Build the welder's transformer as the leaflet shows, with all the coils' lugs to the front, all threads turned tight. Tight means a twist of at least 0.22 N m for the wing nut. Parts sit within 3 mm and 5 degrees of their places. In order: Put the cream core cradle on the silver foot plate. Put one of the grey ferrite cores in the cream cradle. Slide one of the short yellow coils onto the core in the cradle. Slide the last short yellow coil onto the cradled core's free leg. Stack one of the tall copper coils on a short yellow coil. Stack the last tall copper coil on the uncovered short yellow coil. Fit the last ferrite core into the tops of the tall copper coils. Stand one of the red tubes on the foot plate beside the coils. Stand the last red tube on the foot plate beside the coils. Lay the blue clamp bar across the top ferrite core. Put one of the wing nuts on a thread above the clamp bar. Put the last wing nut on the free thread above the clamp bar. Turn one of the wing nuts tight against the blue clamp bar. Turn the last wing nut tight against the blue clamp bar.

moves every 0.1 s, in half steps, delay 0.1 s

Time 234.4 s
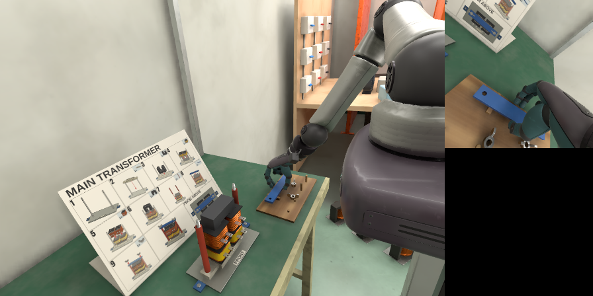C525 R535626429500600500418501557032t515523624i524570625m507570625r490540566l478539560e607500412

Rt500504500i500496500m500495500
Rt500499500i500496500m500498500
Rt500501499i499500500
Rt500509498i499498499m499496498r500500499l501500499
Rt501516496i499496498m499494497r500500497l501500497
Rt501519495i499493498m499492497
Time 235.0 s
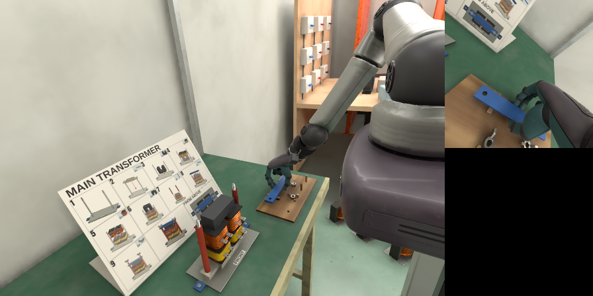C525 R535626429500600500418501557027t515525624i523567625m506566625r490540565l479539559e607500412

Rr500500497
Rt501516496r500500497l501500497
Rm500491497
Rr500500497
Rr500501497l500500498
hold
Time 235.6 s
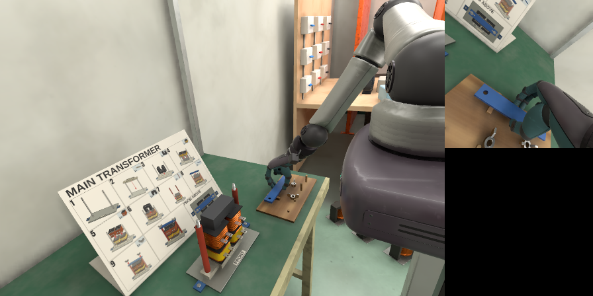C525 R535626429500600500418500557025t515526624i523566625m506566625r490540560l479539555e607501412

R500496498
R500486498r500501498l500501498
R500472496
R499444494
R495420490r499501499l500501499
